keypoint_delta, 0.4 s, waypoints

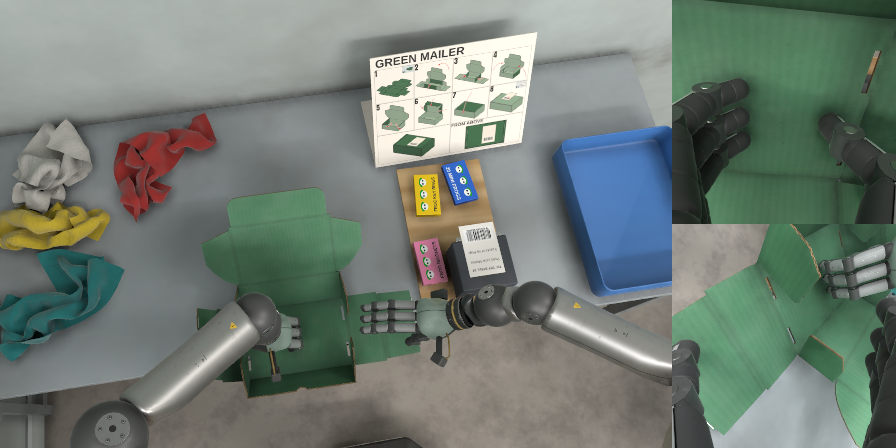R 116 1209 177, -75 65 -9, -65 -73 20, 126, tips 0 -76 145, 23 74 147, 0 74 147, -23 74 147. L -127 1282 167, 1 100 0, -99 1 -15, 52, tips 0 36 144, 23 -34 146, 0 -34 146, -23 -34 146. Base. Camera 1302, 0 95 32, 100 0 0

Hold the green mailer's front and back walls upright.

R501509520487481449502504525t500500500i500500500m500500500r500500500 L501511499503500500494501499t500497501i500496502m500499500r500500501 B500500500
